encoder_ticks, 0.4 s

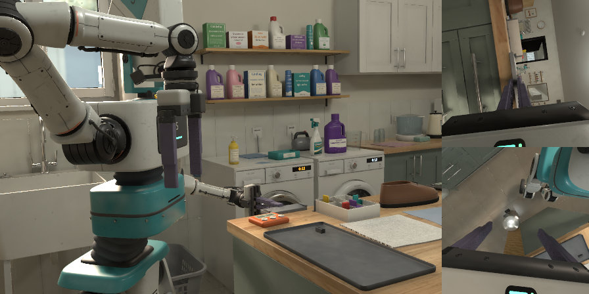R joints 2 130 30 130 -40 85 -132, 269 -258 1132, 0 0 -100, 0 100 0, 128. L joints 151 141 -144 65 -36 82 -20, 341 511 867, 82 -57 -1, 1 0 100, 11. Torso joints 371. Base. Camera 568 -1042 1279, -27 96 -11, 96 27 -4
2075,3524,2392,3529,1591,3013,548,128,3765,3649,412,2787,1638,2980,1817,11,371,0,0,2048

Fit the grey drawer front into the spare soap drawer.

2075,3524,2392,3529,1591,3013,548,128,3728,3645,441,2844,1651,2957,1849,0,371,0,0,2048
